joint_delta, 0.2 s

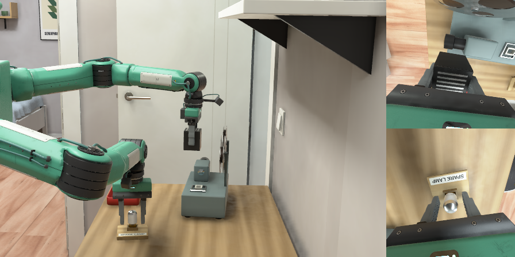R joints 76 28 -93 104 -105 84 -13, 524 -64 843, 0 0 -100, -100 -1 0, 49. L joints 96 34 -98 66 -84 88 -161, 740 277 1000, -1 0 -100, -23 -97 0, 58. Torso joints 631. Base. Camera 531 -1445 1414, 12 97 -21, 99 -12 1

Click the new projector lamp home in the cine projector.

R500499500499501501500463 L500500500500500500500490 B500500500
